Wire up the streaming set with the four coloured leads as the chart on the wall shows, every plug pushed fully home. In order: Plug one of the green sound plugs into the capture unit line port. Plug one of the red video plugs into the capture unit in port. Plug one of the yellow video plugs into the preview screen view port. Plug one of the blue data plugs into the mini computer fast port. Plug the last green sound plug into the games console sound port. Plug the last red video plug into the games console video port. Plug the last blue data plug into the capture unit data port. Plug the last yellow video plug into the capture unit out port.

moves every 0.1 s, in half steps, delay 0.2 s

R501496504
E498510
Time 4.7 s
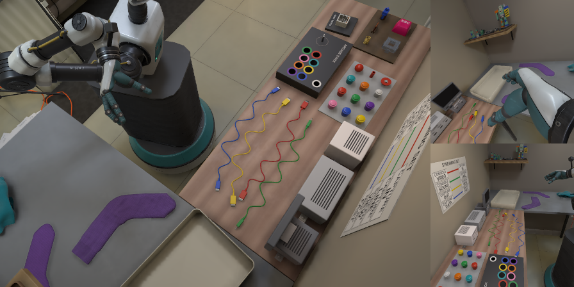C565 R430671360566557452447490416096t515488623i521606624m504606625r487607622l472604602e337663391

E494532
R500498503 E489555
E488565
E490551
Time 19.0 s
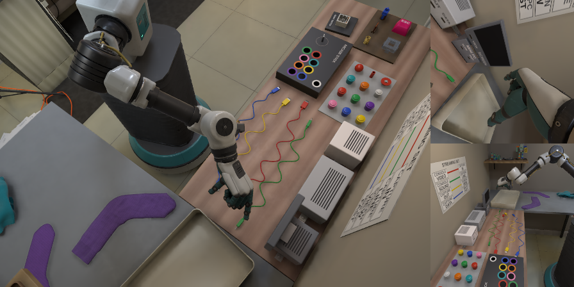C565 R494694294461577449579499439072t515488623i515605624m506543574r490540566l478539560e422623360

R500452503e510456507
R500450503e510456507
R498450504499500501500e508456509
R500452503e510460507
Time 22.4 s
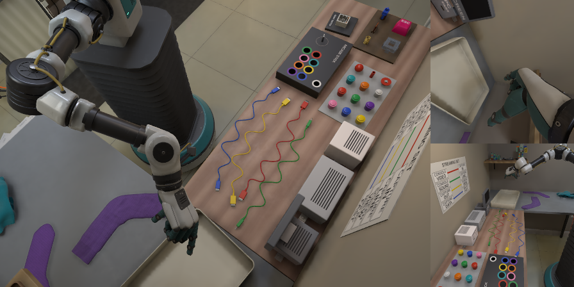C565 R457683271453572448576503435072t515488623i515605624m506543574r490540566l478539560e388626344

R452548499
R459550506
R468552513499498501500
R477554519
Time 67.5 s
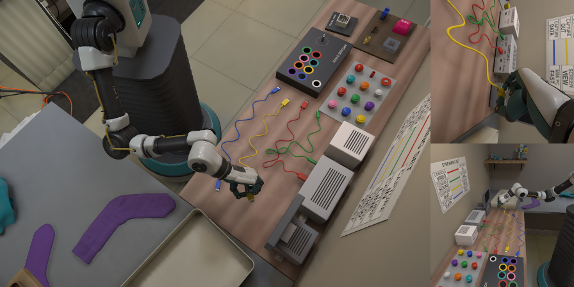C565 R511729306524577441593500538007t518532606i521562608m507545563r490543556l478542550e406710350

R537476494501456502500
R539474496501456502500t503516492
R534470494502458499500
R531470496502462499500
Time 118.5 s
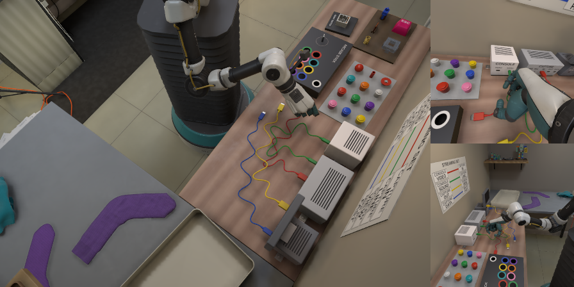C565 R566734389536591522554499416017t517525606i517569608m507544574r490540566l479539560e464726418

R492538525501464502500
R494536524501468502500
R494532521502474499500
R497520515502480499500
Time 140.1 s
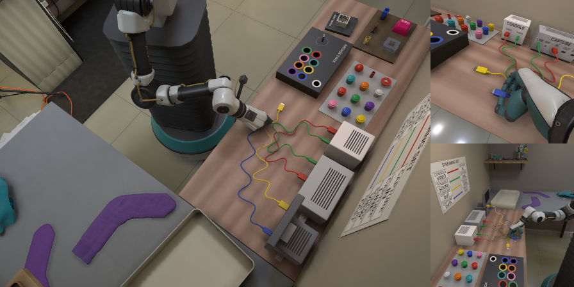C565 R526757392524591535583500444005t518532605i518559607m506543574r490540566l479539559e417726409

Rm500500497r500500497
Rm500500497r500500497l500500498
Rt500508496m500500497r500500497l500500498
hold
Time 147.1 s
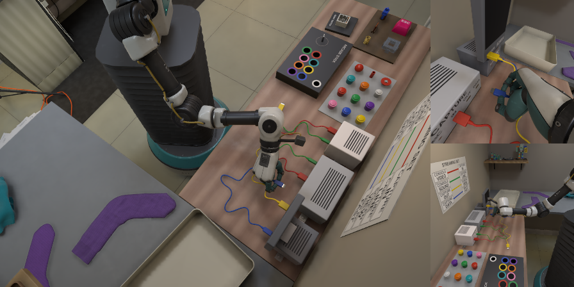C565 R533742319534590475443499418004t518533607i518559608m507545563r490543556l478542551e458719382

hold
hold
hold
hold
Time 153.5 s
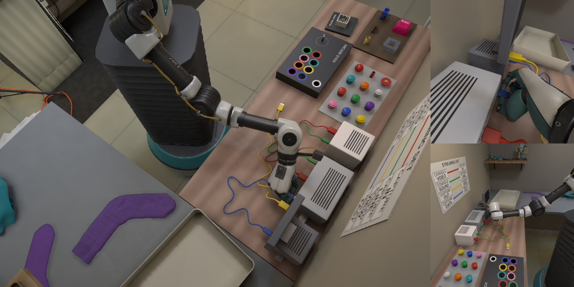C565 R544748309533589468438495422004t517533606i523559608m507544565r490542558l478541552e474711384

R488472508t501494502i498506500m500501506
R476466518t500498499i499503500
R466466525i499500500r500500502
R466472525i500499500
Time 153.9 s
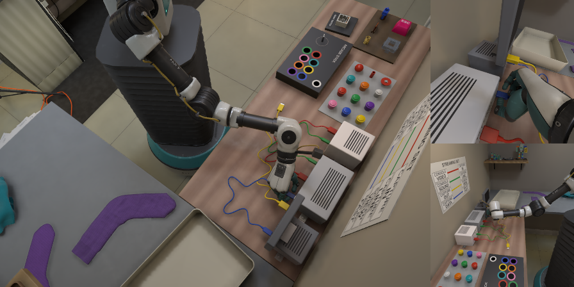C565 R543744311533589468438495422012t518528608i518566608m507544574r490540565l479539559e471712384

R473478521
R483486514
hold
hold
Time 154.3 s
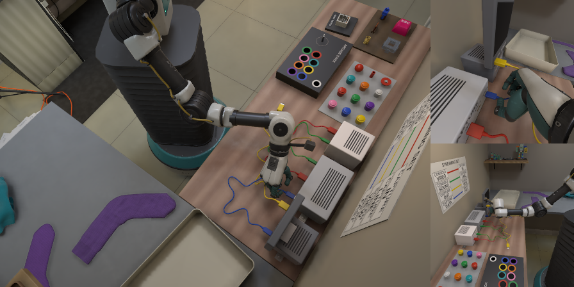C565 R538740315533589468438495421012t517528606i518565608m507544574r490540566l479539559e466716383

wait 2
R500502500498498494500
R502510499498498489500
R504520495497496485500
R507526496496496483500
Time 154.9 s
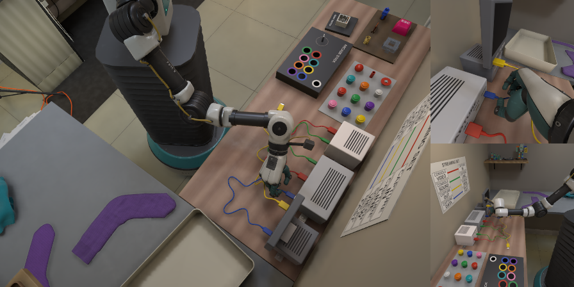C565 R538741315534588468438495421011t517528606i518565608m507544574r490540566l479539559e465716383

R503530498
R500526500498500494500
R498514501501500497500
hold
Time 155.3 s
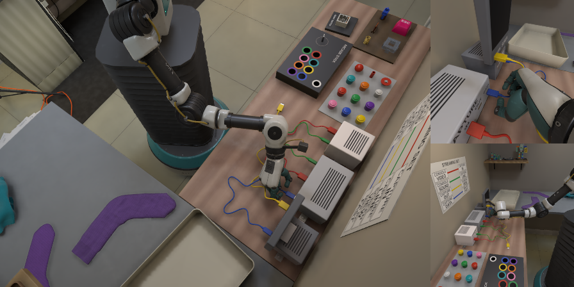C565 R539747313543584467440499420011t517528606i518565608m507544574r490540566l479539559e461718384

hold
Rt500505500i500495500
hold
Ri501495500
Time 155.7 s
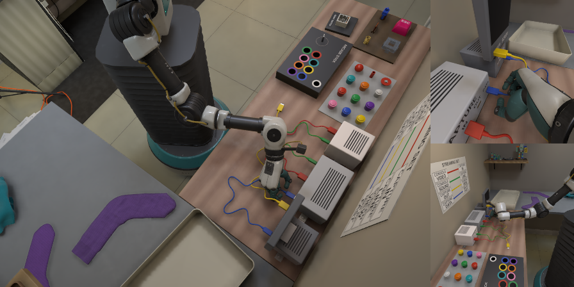C565 R539748313543584467440500420011t517528606i518565608m507544574r490540566l479539559e461718384

Rt500502500i501495500
Ri501495500
Rt500502500i500495500
Rt500503500i500495500
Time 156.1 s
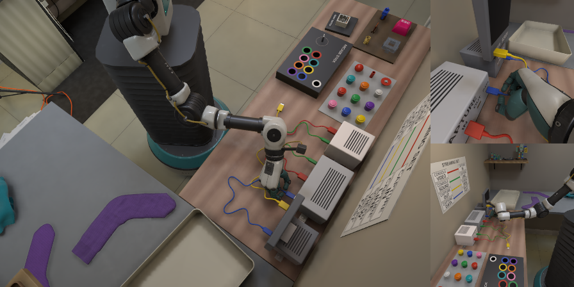C565 R539748313543584467440500420002t517534607i519557608m507544574r490540566l479539559e461718384

Rt500503500i500495500
Rt500503500i501495499
Rt500501499i500498499
Rt501505497i501494497m500500498r500501498l500501499
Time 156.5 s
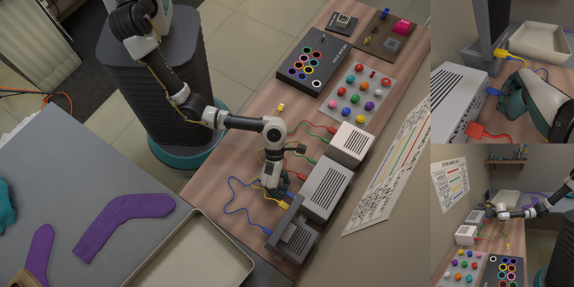C565 R539748313543584467440500420000t517536607i519553609m507544574r490540566l479539559e461718384

Rt501509495i502491494m500500497r500500497l501500497
Rt501510495i502490494m500500497r500500497l501500497
R503496501m500500497r500500497l501500497
R508494497t501508496i501492495m500500497r500500497
R513494494499502498500t501507496i501492495m500500497r500500497l500500498
R516492492499502498500t501508496m500500497r500500497l500500498
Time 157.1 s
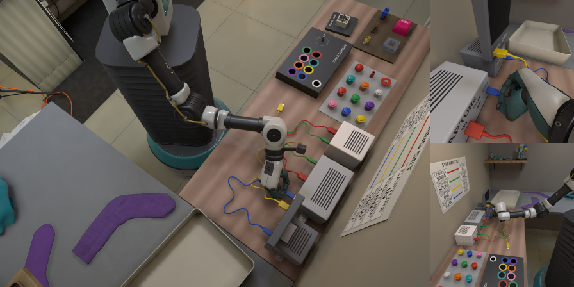C565 R539749313543584467440500420000t517537606i520552608m507544570r490540562l479539556e462718384

R523490491t500510496m500500497l500500498
R527490489499500498500i496492495m500500497r500501497l500501498
Rm500500497
R525490490m500500497l500501499
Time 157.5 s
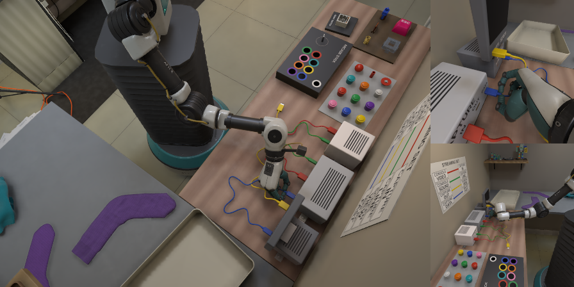C565 R538749313542584466438500422000t518535605i524551608m507544567r490540559l479539554e463717384

hold
Ri499491495m500501499r500501499l500501499
hold
R518492495t502509497i499492495
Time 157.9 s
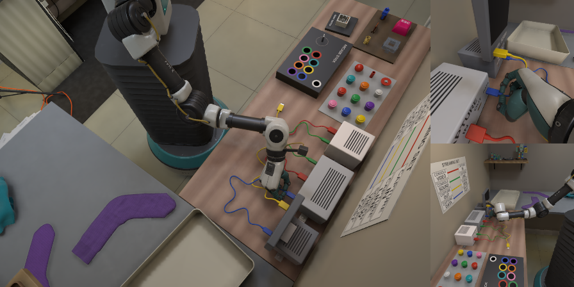C565 R539749313542584466437499422000t516536605i522551607m507544563r490541557l478541552e464717384

R512494499t502502500i499500498m500499505r500499502l500500503
R507494503t502495503i497510500m500498508r500499506l501498507
R502494506t500494501i495513500m500500506l500499505
R494498509t501492502i497512501m499500506
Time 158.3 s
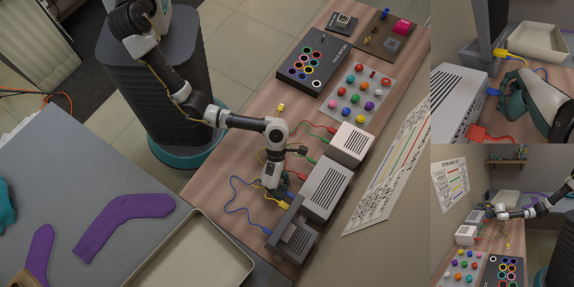C565 R539749313542584466437500422000t517536605i522552607m507545564r490541557l478541552e464717384

Rm499500504r500500502l500500502
R493488507t500498500i500501500m500500502r500500502
R490478507i500499500m500500501
R482470512m500500501r500500502
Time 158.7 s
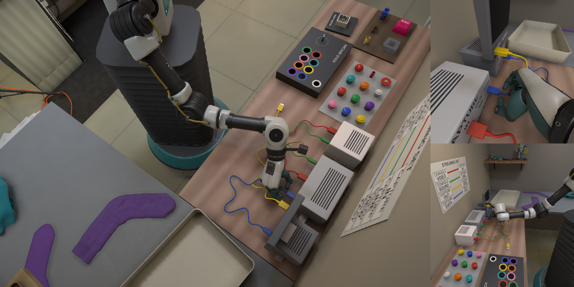C565 R540749314543584466438500421012t518528607i517566608m506543573r490540563l478540558e462718384

R473466521l500499501
R466468525
R468472524
R478482517
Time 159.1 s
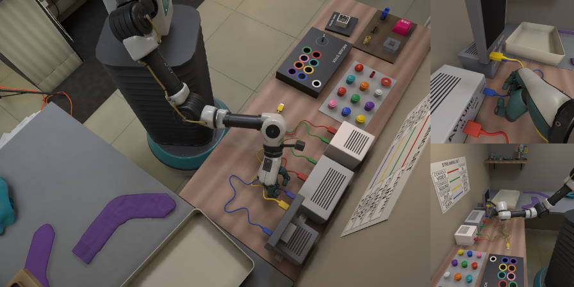C565 R536744316543584466438500421011t517529606i517565608m506543574r490540565l478539559e457720384

R490490510
hold
R498496501
hold
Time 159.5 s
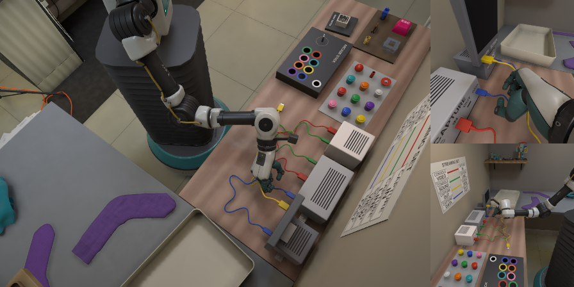C565 R532741319543584466438500421011t517529606i517565608m506543574r490540566l478539560e455721383

hold
Rt500498504i499504506
Rt500487514i497516515
Rt500474518i497530516
Rt499466512i499533508
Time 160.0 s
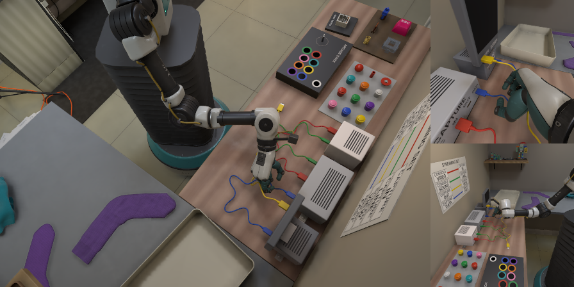C565 R532741319543584466438500421018t517525612i516572616m506543574r490540566l478539560e455721383

Rt500473503
Rt498485498i501509498
hold
hold
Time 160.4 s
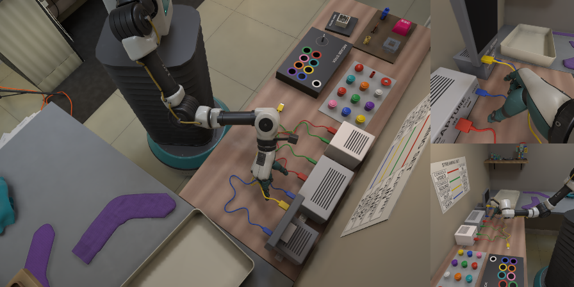C565 R532741319543584466438500421069t517490624i515605624m506543574r490540566l478539560e455721383

hold
R498492511500494500500t499506501i500497500
R499486520499488498500t500517501i500488500
R501478533499478498500i500490500
R502472542499472498500t500512500i500493499
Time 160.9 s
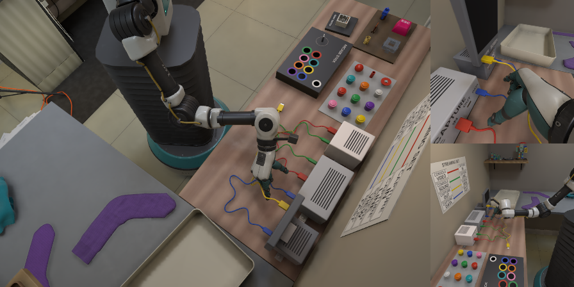C565 R532741320543584467440500420064t515492624i515598626m506543574r490540566l478539560e453722383

R502470552500464500500t500513500i500491499
R503468558500460500500t500514500i500489500
R505470562500458500500t500513500i500488500
R505474562501458497500t500510500i500488500
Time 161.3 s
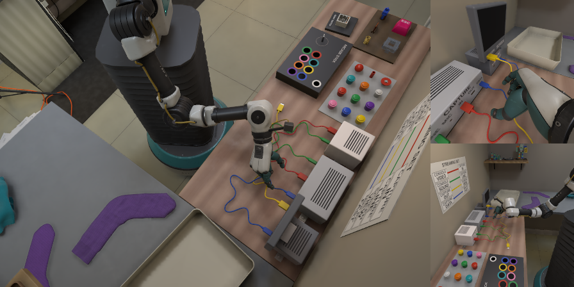C565 R533736328549584476457500410038t515511624i515585625m506544574r490540566l478539560e447724384

R505480562501456497500t500499500i500497500
R504484560499456498500t500510498i501488498m500500498r500500499l501501498
R504488560499458498500t500502500i500495500m500500501r500500501l501500500
R505492562499458498500t500503500m500500501
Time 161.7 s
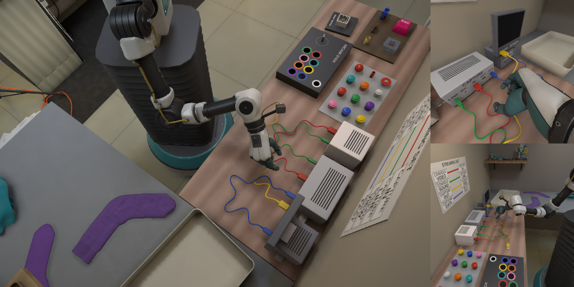C565 R535732341555583491485500401024t515520624i515574625m506543574r490540566l478539559e439726385

R505494562502458499500t500505499i500494499m500501500r499500500
R507496560500458500500t501518496i502482495m500500497r500500497l500500498
R507496560500458500500t500499500i500502500m500500501r499500500l499500500
R507498560499456498500t500493502m500500501r500500501l500500501
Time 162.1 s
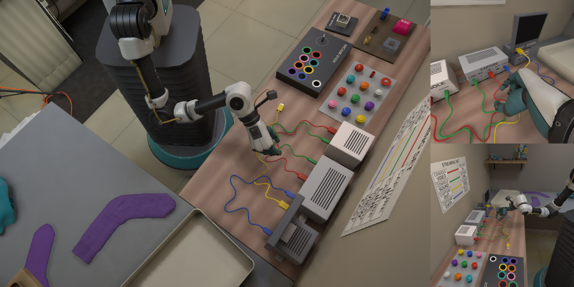C565 R536731353556583507513500401012t515528623i516565624m506544574r490540566l479539559e433727386

R508498562501456497500
R507500560501458497500
R508504562502458499500
R508508562500458500500
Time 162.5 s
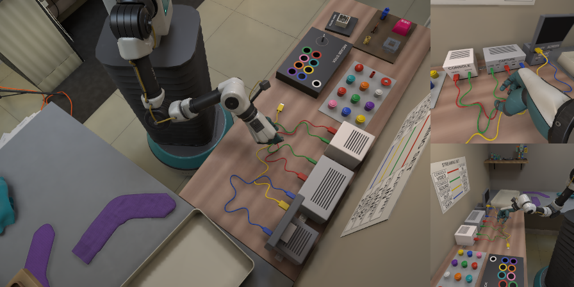C565 R537731363552583520537499407016t515525624i516568625m506544574r490540566l479539560e430728387

R510514561500456500500
R510518561499458498500
R510524561501458497500
R508528562501458497500
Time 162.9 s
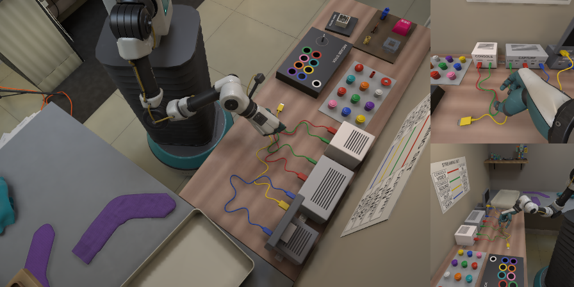C565 R539734377543582536565499424018t515524625i516569625m506544574r490540566l479539560e428728388

R508528555500462500500
R508524548500468500500
R506516537500476500500
R502512525500482500500
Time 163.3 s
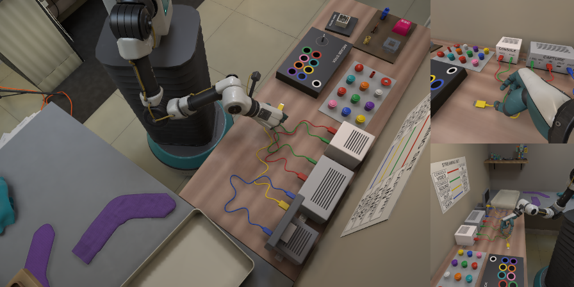C565 R540740388533582546583499444018t515524625i516569625m506544574r490540566l479539560e429730392

R500504514
hold
hold
hold
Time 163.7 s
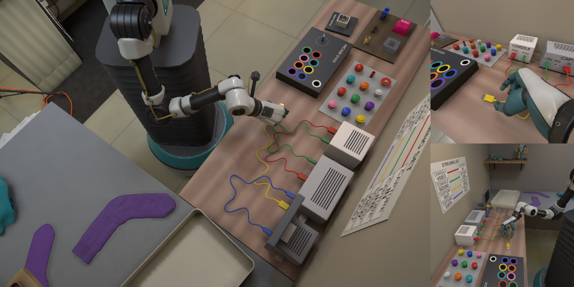C565 R541742393528582550588499453018t515524625i516569625m506544574r490540566l479539560e430730393

R505506511
R509516520
R514528527
R515530529
R510530522
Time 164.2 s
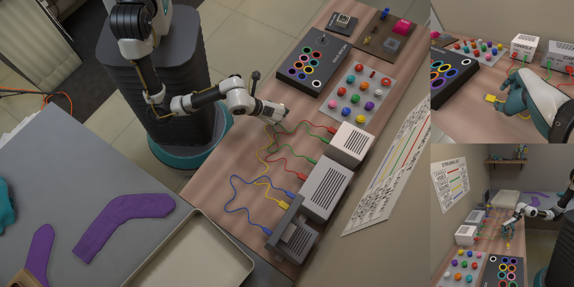C565 R542744395528582550588499453018t515524625i516569625m506544574r490540566l479539560e432731398

R506526515499498498500
R502524506
R501520504
hold
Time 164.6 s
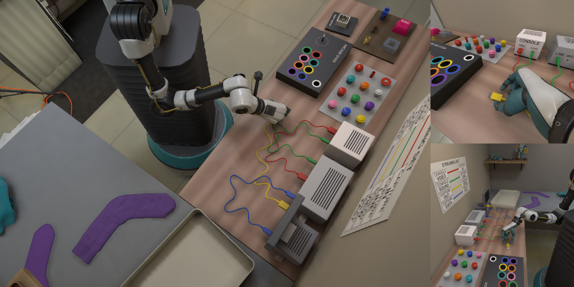C565 R544751399528582550588498453018t515524625i516569625m506544574r490540566l479539560e432732404

Rt499500500
hold
R499504503t498505500i500497500
hold
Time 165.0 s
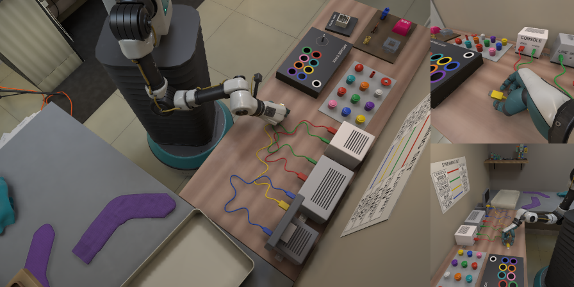C565 R544752399528582550588498453017t517525624i516569625m506544574r490540566l479539560e432732404

Ri499497500
Rt498506499i500496500
hold
Ri500496500
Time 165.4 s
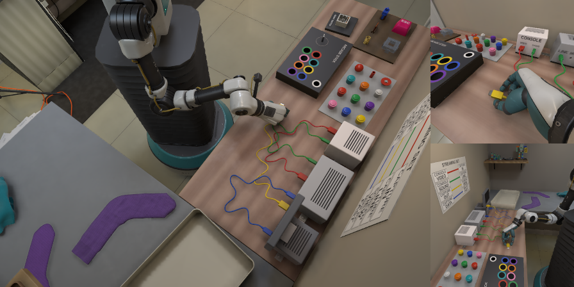C565 R544752399528582550589498454012t518528625i515566625m506544574r490540566l479539560e432732404

Rt497504500i500496500
Ri500496500
Rt498502499i500498499
Rt498509497i501492497m500500498r500500498l500500498
Rt499515495i502486495m500500497r500500497l501500497
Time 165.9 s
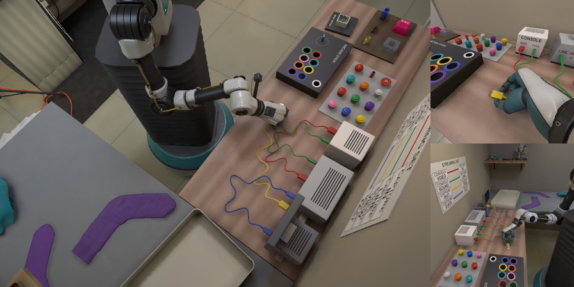C565 R544752399528582550588498453008t518530625i515563626m506544574r490540566l479539560e432733404

Rt499517494i502485495m500500497r500500497
Rm500500497r500500497l501501497
Rt499516495m500500497r500500497
Rm500500497r500500497l500500498
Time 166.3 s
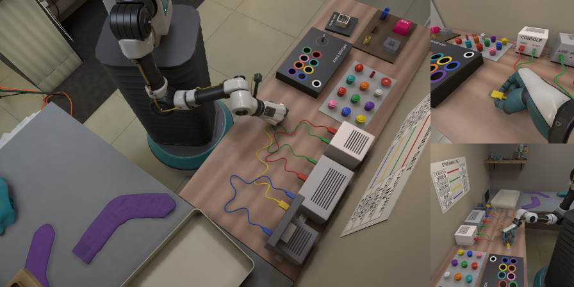C565 R544752399528582550588498453006t518531624i516561625m506544571r490540563l479539557e432733404

Rm500500497r500500497l500500498
hold
R501500502m500500497r500501497l500501498
R500486500
R499468498500504500500m500500497l500501498
R498444489500510500500t499513496i502488496r500501499
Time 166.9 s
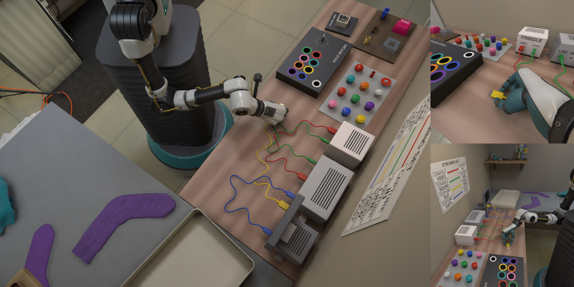C565 R544752399528582550588498453006t518531624i516561625m506544566r490540558l479540553e432733404

R497434478500518500500t499508498i501493498m500501498l500501499
R495434460500528500500t500506499i501495499r499502499
R491446448500536500500
R491454441500542500500m500500501
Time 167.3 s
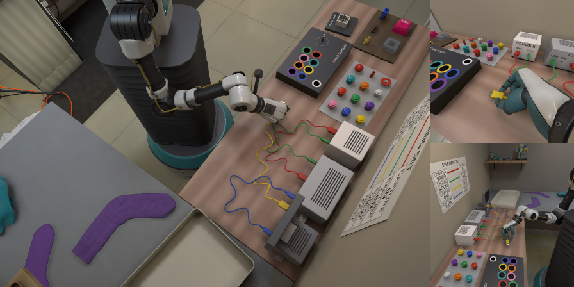C565 R544744396531582548585498448007t516531624i515562625m506545563r490541557l478541551e433732402

R491460441500542500500i501493498
R493466440500544500500t501508498i501491498
R493472440498544501500t501506498i501493498
R493480440498544501500t501507498i501493498
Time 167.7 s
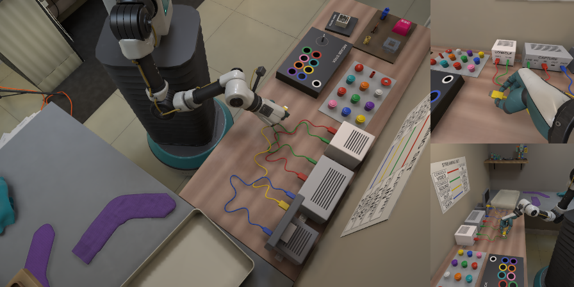C565 R543734383544582537567498426007t516531624i516562625m507545563r490543556l478542551e434731398

R494488441500544500500t501509497i501491497m500500499
R494494441500542500500t501507498i501493498
R494496441500544500500
R494496441498544501500i501494498
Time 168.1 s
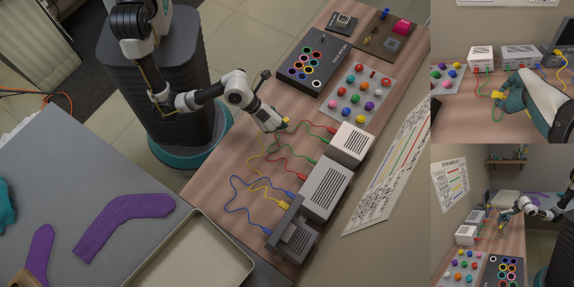C565 R542731372552582525545498411007t517531624i516562625m507545563r490543556l478542551e436731397

R494498441498544501500i501493498m500500501
R494498441498542501500t500506498i501494498
R494498441499542498500
R494500441499544498500
